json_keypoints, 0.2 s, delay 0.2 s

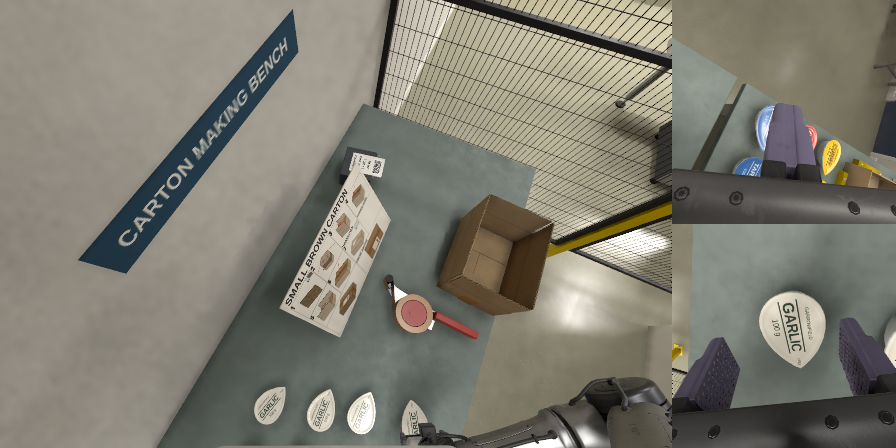R -28 -210 957, -8 -8 -99, -7 99 -8, 85. L -360 -82 1097, -45 -58 -68, -88 14 46, 0. Base. Head 0 69. Camera 216 0 1765, 36 0 -93, 0 -100 0
{"right": {"points": [-18.5, -199.8, 1075.9, -24.6, -262.0, 960.8, -32.2, -157.7, 952.6]}, "left": {"points": [-306.8, -11.9, 1178.7, -369.2, -80.3, 1101.7, -351.7, -83.2, 1092.6]}, "base": [0.0, 0.0, 0.000], "head": [-0.001, 1.199]}

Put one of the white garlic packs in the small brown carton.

{"right": {"points": [-17.8, -207.2, 1022.2, -13.9, -262.3, 902.4, -22.5, -152.8, 902.1]}, "left": {"points": [-306.8, -11.9, 1178.4, -369.4, -80.2, 1101.5, -351.5, -83.1, 1092.2]}, "base": [0.1, 0.0, 0.000]}
